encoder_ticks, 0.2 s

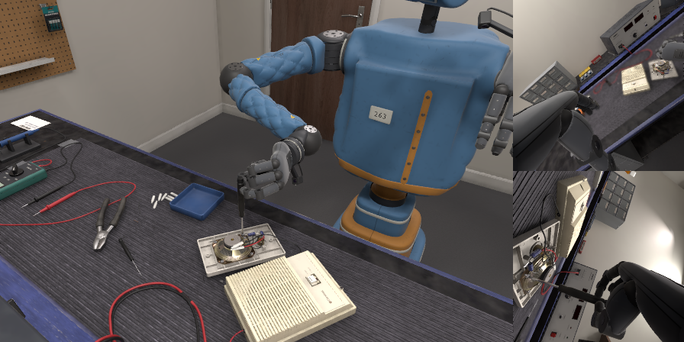R joints 89 36 -100 110 -15 -80 30, 656 -181 138, 76 -63 -16, 64 72 27, 0, tips 17 35 107, 25 56 110, 6 45 64, -14 43 56. L joints 114 51 -67 125 85 -104 71, 439 202 280, 0 0 -100, -100 0 0, 96, tips 17 13 122, 29 -106 123, 6 -107 125, -18 -107 121. Torso joints 328. Camera 1105 159 548, -69 -46 -55, -55 83 0
3058,2453,905,3296,1873,1134,2392,0,17,35,107,25,56,110,6,45,64,-14,43,56,3350,2624,1288,3466,3012,870,2856,96,17,13,122,29,-106,123,6,-107,125,-18,-107,121,328

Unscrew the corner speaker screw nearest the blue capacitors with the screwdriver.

3063,2517,888,3323,1822,1262,2426,0,20,48,101,24,42,99,6,45,64,-13,43,56,3350,2624,1287,3466,3011,870,2856,96,17,13,122,29,-106,123,6,-107,125,-18,-107,121,328
